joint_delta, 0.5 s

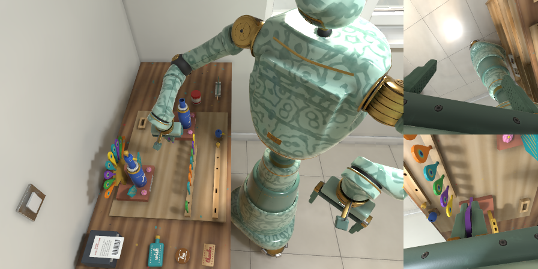R joints 34 49 -43 103 111 -142 52, 369 -339 220, -18 -17 -97, 66 -75 1, 6. L joints 112 73 -110 138 126 -103 96, 291 288 386, 0 0 -100, 0 -100 0, 110. Torso joints 562. Base. Camera 709 253 1126, -39 -45 -80, -71 70 -5

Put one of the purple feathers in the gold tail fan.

R488690473579607501482501 L498499499500497501500500 T501 B500500500
